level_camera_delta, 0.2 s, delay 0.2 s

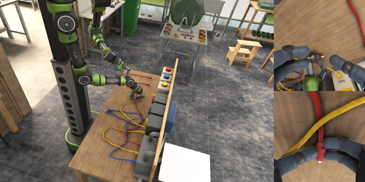R 83 1074 1104, 4 97 25, -99 0 16, 6, tips 0 -10 126, 12 13 129, -12 13 130. L -32 956 1226, 30 93 -21, 79 -12 60, 31, tips 0 25 129, 12 -23 130, -12 -23 130. Base. Camera 1895, 5 67 74, 100 -8 0

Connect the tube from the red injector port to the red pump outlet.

R441481517500493500494t500514491i500488493m500486492 L501500500500500500501t500500500i500500500m500500500 B500500500
